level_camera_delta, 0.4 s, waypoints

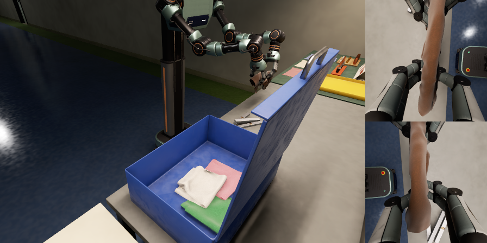R 449 465 1175, 34 92 21, 72 -11 -68, 0, tips 0 -9 143, 12 2 144, -12 2 144. L 519 464 1253, -18 91 -36, -75 11 65, 0, tips 0 12 142, 12 0 145, -12 1 144. Base. Camera 1458, 0 54 84, 100 0 0

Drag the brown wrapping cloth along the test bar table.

R500500500t500519490i500486492m500485493 L501499500500500500500t500482491i500516491m500515492 B491492499
